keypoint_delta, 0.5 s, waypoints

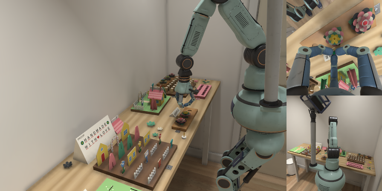R 193 543 1092, -1 100 0, -100 -1 -5, 8, tips 0 -12 132, 10 6 132, -11 6 133. Base. Camera 616, -2 39 92, 100 5 0

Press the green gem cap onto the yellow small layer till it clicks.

R511516481492499499508499500t500503498i498500499m504497497 B500500500
